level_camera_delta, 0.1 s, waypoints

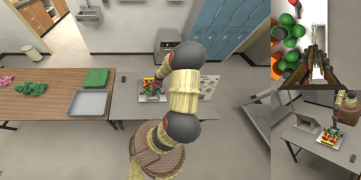R 197 821 492, 0 100 0, 1 0 -100, 11. Base. Camera 1739, 0 84 55, 100 0 0

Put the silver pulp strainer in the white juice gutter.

R500515500500499500489 B500501500
